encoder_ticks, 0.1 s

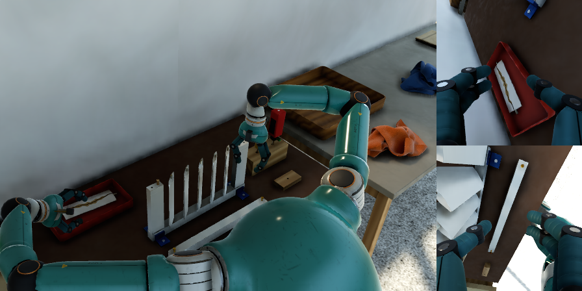R joints 109 81 -63 120 -69 93 40, 413 -206 992, -3 8 -100, -89 -45 -1, 49, tips 0 -34 146, 12 32 147, -12 33 147. L joints 77 82 -62 79 -34 56 123, 596 284 895, 26 -77 -59, -52 40 -75, 49, tips 0 33 145, 12 -33 146, -12 -33 147. Torso joints 407. Base. Camera -460 611 1935, 63 -50 -60, -59 -81 6
3283,2974,1330,3417,1261,3108,2499,49,0,-34,146,12,32,147,-12,33,147,2925,2980,1344,2944,1663,2681,3443,49,0,33,145,12,-33,146,-12,-33,147,407,0,0,2048

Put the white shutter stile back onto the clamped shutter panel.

3199,3015,1311,3460,1212,3020,2551,49,0,-34,145,12,32,147,-12,33,147,2938,2998,1352,3034,1604,2714,3352,49,0,33,145,12,-33,146,-12,-33,146,407,0,0,2048
